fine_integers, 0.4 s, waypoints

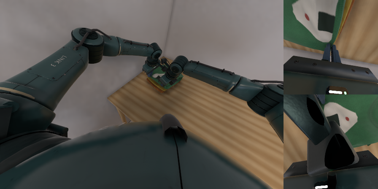R 551 -12 831, 30 20 -93, 80 -59 13, 7. L 620 91 828, 24 10 -97, -80 58 -14, 6. Base. Head 14 53. Camera 102 18 1278, 59 15 -79, 25 -97 0
55074,-1200,83129,-27049,-14118,-5694,732,61970,9077,82771,-13298,25561,-347,591,0,0,0,2482,9187

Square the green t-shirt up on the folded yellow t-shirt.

54911,-1116,82901,-26997,-14050,-5583,799,61869,9147,82582,-13307,25628,-186,726,8,-9,-4,2483,9184
